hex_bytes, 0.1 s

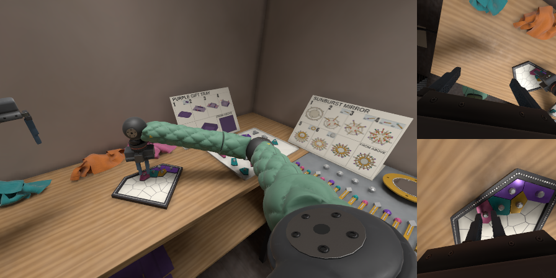R -278 511 616, 0 100 0, 98 0 20, 20. L -530 257 403, 0 100 0, 68 0 74, 110. Base. Camera 551, 0 49 87, 100 -1 0

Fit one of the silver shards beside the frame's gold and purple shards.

8448B57B77FF800838D04800800800800800800000800800800
